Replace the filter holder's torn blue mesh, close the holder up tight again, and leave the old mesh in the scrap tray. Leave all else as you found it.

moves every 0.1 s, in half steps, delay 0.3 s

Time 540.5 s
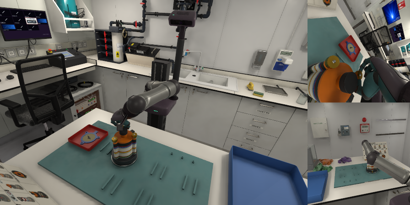C528 R465624408513594532408499539008t514531607i519563607m507545563r490543556l478542550e531584458

Rt500499500i500501500
R497498499500500500500t500496501i501503500
Rt500495500i500504499
Rt502491500i499507499m500499505r500499504l500498504
Rt503493499i498507499m500498507r500499503l500499503
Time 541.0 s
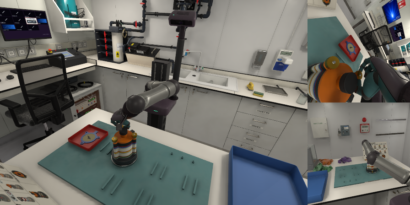C528 R465624408514594532408500540010t513529608i518565608m507545563r490543556l478542550e531584458

R500498504t503497499i499504500m500498508r500498507l501498506
Rt502501499i499501500m500500506r500499504l500499503
Rm500501504
Rr500500502l500500502
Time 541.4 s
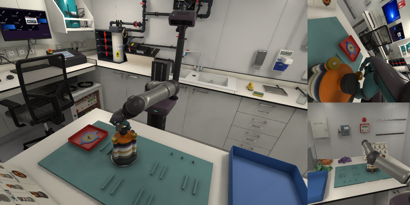C528 R465624407514594532408500540022t515521607i517572607m507543568r490542559l478540553e530584458

Rr500500502
Rm500500501r500500502
Rr500500502l501500502
R499498503500496500500
R499498503500480500500e522500509
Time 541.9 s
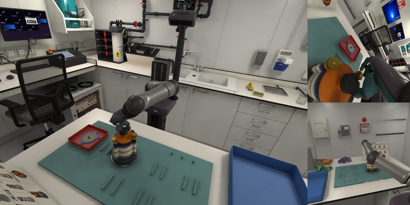C528 R465624408514594532408500540021t516522607i517572607m507544574r490541564l478539558e530584458

R499498503500458500500
R499498503500432500500
R501498502500410500500
R500498504498396501500i500499500e583444580
R500498504498390501500
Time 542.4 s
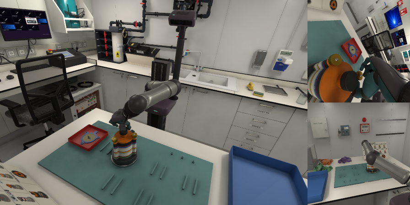C528 R465624407509594534404500527020t516522607i517572607m507544574r490541566l479539559e533583459

R500498504498390501500
R500498504499392503500
R500500506499404503500
R500500506499420503500
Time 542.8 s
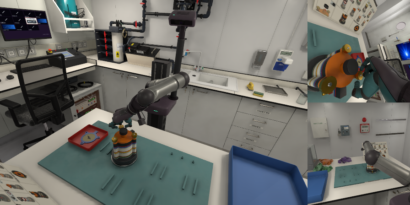C528 R464624407491594533404501471020t516522607i517571607m507544574r490541566l479539559e546575471

R500500504498448501500
R499498503498472501500
hold
hold
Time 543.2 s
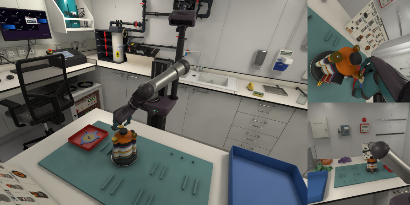C528 R464624408475594524432501427020t516522607i517571607m507544574r490541566l479539559e547559485

hold
R500498504
Rt501512500i501489501
hold
Ri501490500
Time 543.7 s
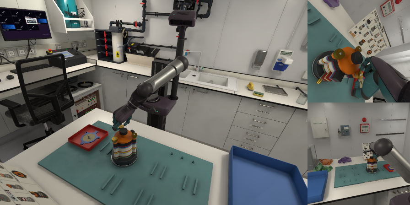C528 R464624407473594522438500422020t516522607i517571607m507544574r490541566l479539559e545555489

Rt500502499i500498498
Rt501504496i503488493m500500498r500500499l500500499
Rt502515490i505479486m500500497r500500497l500500497
Rt503522486i506473481m500500497
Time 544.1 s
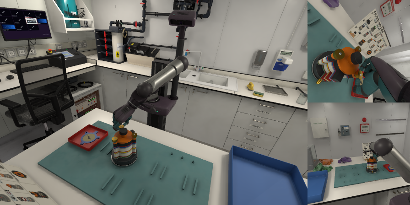C528 R463623407473594521438500422010t517530607i517566610m507544574r490541566l479539559e545555489

Ri506475483m500500497r500500497
R501498504500508500500t503525486i506473482m500500497r500500497l501501498
R501498504500522500500m500500497l501501498
R501498504500534500500t503524486m500500497r500500497l501501498e528550466
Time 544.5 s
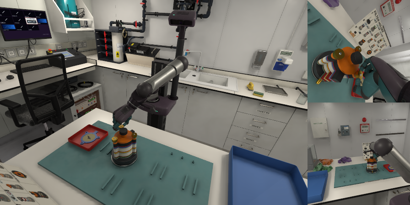C528 R463624407473594522438500422009t517530606i517565608m507544572r490541563l479539557e545555489

R501498504500542500500i506472482m500500497l500500498
R501498504500546500500m500500497r500501497l500500498
R500498504500546500500
R501498504500546500500m500500497r500501498l500501498
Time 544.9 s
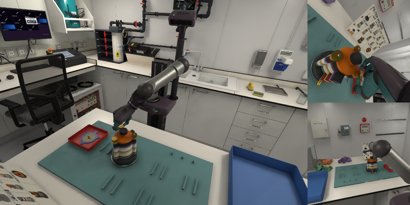C528 R463624407475594524431500428008t516531606i518565608m507544568r490541560l479540555e547558486

R501498504500546500500
R501498504500540500500
Rt509524484i505473483m500501499r500501499l500501499
R503496501500514500500
